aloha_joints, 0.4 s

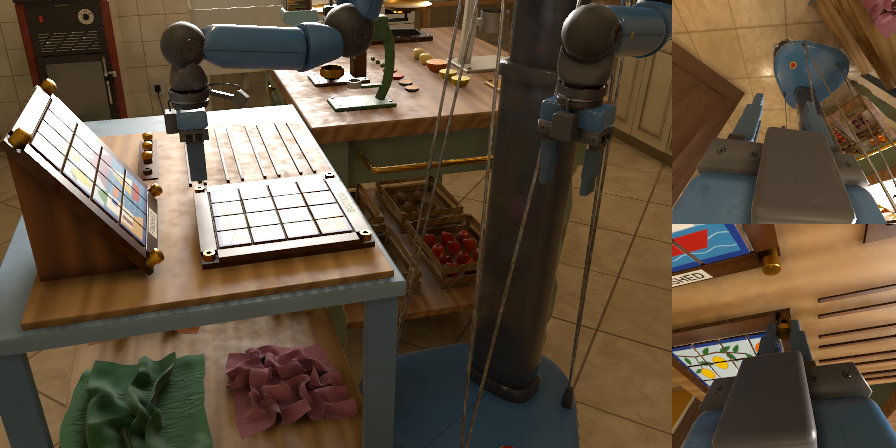R joints 14 13 86 0 -98 17, 503 -322 948, 0 0 -100, -52 -85 0, 20. L joints 3 -41 139 0 -99 -3, 191 223 995, 0 0 -100, 0 -100 0, 56. Torso joints 842. Base. Camera 1085 626 1399, -62 -63 -46, -71 70 -1
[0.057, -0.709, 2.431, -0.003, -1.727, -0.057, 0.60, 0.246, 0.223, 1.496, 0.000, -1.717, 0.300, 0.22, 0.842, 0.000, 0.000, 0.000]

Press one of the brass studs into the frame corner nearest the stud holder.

[0.056, -0.708, 2.431, -0.003, -1.727, -0.057, 0.60, 0.248, 0.228, 1.469, 0.000, -1.695, 0.297, 0.00, 0.842, 0.000, 0.000, 0.000]
